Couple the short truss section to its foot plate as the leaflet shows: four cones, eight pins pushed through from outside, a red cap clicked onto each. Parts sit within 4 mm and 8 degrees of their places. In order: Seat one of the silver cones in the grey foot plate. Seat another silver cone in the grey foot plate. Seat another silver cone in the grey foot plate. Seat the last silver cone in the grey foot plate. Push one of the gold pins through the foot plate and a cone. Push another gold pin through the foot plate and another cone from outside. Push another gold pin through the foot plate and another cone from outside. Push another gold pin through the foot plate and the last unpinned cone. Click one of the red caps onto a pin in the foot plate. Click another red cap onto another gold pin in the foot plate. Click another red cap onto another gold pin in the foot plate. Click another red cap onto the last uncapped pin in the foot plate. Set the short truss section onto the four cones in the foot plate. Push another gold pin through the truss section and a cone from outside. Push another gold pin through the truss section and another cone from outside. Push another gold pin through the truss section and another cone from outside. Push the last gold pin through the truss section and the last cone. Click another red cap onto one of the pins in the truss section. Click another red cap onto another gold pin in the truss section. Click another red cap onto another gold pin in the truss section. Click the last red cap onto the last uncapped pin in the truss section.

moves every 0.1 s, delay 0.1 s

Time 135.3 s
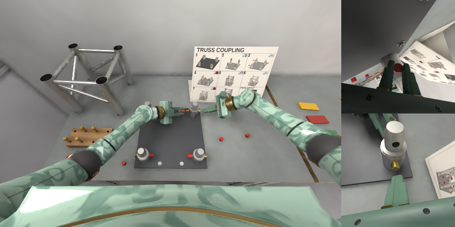C557 R542649350429568519501474597000e602586275 L515650349582544536500436577017e433604271 E500557

R492500499 L507499500
R493500500 L506500500
R494500501 L505500499
R496500500
L502500499
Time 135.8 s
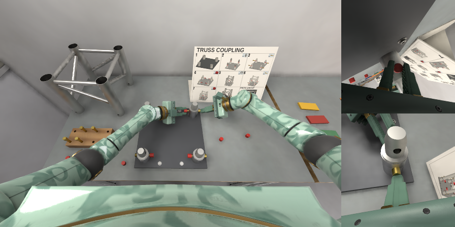C557 R539649350430568520501474596000e601586275 L518650349582544536500436577017e435604272 E500557

L500500500
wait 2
R496499500
L501500500
R494500500 L503500500
R492501499 L505500500
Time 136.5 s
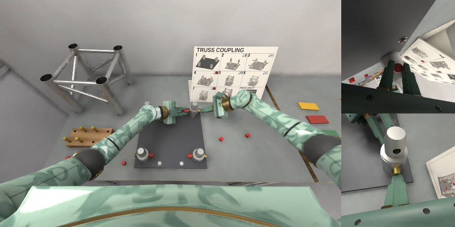C557 R539650350430569520501473596000e601586275 L518650350582544537500436577017e436604272 E500557

R491501499 L507501500
R490501499 L509501500
L511502500
L512502500
hold
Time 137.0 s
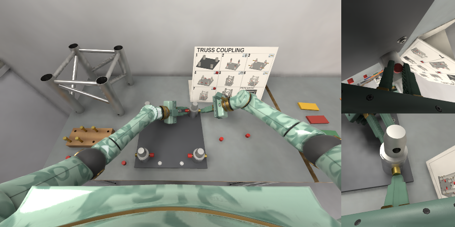C557 R539650351431569520502473596000e601587276 L519650351582544537500436577017e437604273 E500557

R491499499 L508501499
R493498499 L504500498
R497498499 L501500497
R501498498 L499499497
R504498498 L498499498
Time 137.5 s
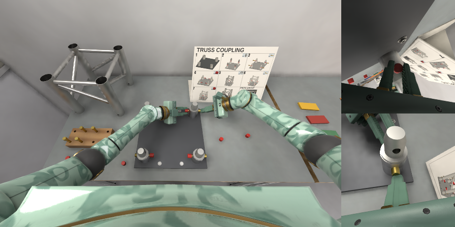C557 R539649350429568519501474596000e602586275 L519650349582543537500436577017e436604272 E500557

R507499499
R506499500
hold
hold
hold
L498500499500500500514
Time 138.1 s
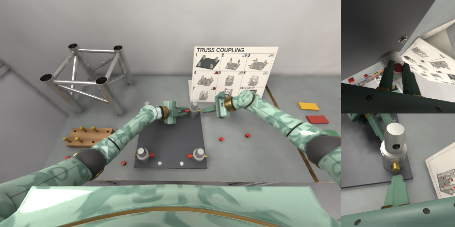C557 R541649350429568519501474596000e602586275 L519650350582543537500436577017e436604272 E500557

hold
L498499499
hold
R504500500500500500540 L496499499
R510500499500500500540 L490497498
